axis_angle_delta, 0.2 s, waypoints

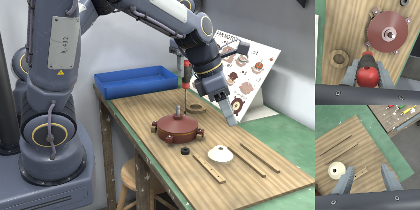R 465 -303 224, 38 -21 -90, -50 -87 0, 52. L 548 57 212, 0 0 -100, -99 -13 0, 33. Base. Camera 9 -875 568, 38 83 -41, 91 -42 0

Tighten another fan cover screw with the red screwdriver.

right position: 0.0 0.0 0.0
left position: 0.0 0.0 0.1; rotation: 0.00 -0.01 1.00 29.5; gripper: 0.1
base: 0.0 0.0 0.0
